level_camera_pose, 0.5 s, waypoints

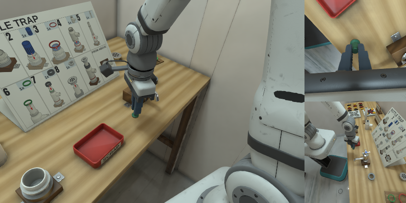R 3 421 452, -1 100 0, -41 -1 91, 10. Camera 1332, 8 65 76, 99 -12 0
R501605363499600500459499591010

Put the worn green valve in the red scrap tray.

R478605342500600500458500591000
